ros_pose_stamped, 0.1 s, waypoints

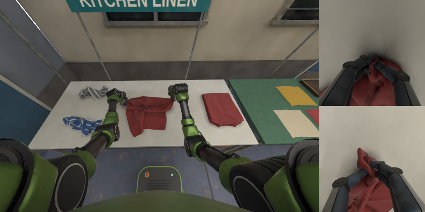R 680 -117 922, 17 -10 -98, -82 -56 -9, 0, tips 0 -12 143, 12 3 146, -12 3 145. L 711 337 797, 2 5 -100, 94 -35 0, 0, tips 0 11 144, 12 -1 147, -12 -4 146. Base. Head 0 55. Camera 107 1 1632, 57 0 -82, 0 -100 0
right_pose: {position: {x: 0.6801, y: -0.1174, z: 0.9224}, orientation: {x: 0.879, y: -0.467, z: 0.098, w: 0.003}}
right_gripper: {position: 0.0000}
right_thumb: {thumb_x: 0.0000, thumb_y: -0.0116, thumb_z: 0.1430}
right_index: {index_x: 0.0115, index_y: 0.0025, index_z: 0.1464}
right_middle: {middle_x: -0.0115, middle_y: 0.0032, middle_z: 0.1452}
left_pose: {position: {x: 0.7113, y: 0.3365, z: 0.7973}, orientation: {x: -0.821, y: -0.570, z: -0.021, w: 0.016}}
left_gripper: {position: 0.0000}
left_thumb: {thumb_x: 0.0000, thumb_y: 0.0112, thumb_z: 0.1443}
left_index: {index_x: 0.0115, index_y: -0.0008, index_z: 0.1468}
left_middle: {middle_x: -0.0115, middle_y: -0.0036, middle_z: 0.1461}
base: {forward: 0.0000, left: 0.0000, turn_left: 0.000}
head: {pan: 0.000, tilt: 0.960}

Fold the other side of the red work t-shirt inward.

right_pose: {position: {x: 0.6803, y: -0.1173, z: 0.9222}, orientation: {x: 0.879, y: -0.467, z: 0.099, w: -0.001}}
right_gripper: {position: 0.0008}
right_thumb: {thumb_x: 0.0000, thumb_y: 0.0150, thumb_z: 0.1266}
right_index: {index_x: 0.0115, index_y: -0.0222, index_z: 0.1314}
right_middle: {middle_x: -0.0115, middle_y: -0.0173, middle_z: 0.1332}
left_pose: {position: {x: 0.7106, y: 0.3367, z: 0.8156}, orientation: {x: -0.821, y: -0.570, z: -0.022, w: 0.017}}
left_thumb: {thumb_x: 0.0000, thumb_y: -0.0188, thumb_z: 0.1255}
left_index: {index_x: 0.0115, index_y: 0.0253, index_z: 0.1304}
left_middle: {middle_x: -0.0115, middle_y: 0.0202, middle_z: 0.1320}
base: {forward: 0.0000, left: 0.0003, turn_left: 0.000}
head: {pan: -0.001, tilt: 0.957}
